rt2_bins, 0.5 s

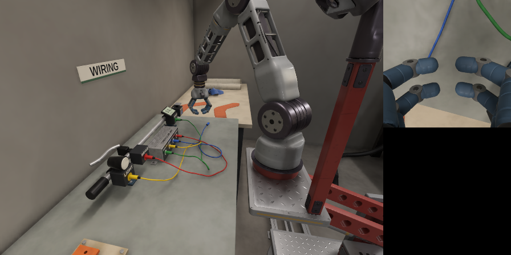R 641 -342 95, 0 1 -100, 92 39 1, 19, tips 18 -17 131, 18 18 131, -18 18 131, -18 -18 131. Base. Camera 452 629 469, 22 -88 -42, -97 -22 -3

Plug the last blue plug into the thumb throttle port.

0 106 104 126 128 129 39 216 128 128 128 128 128 128 128 128 128 128 128 128 128 128 128
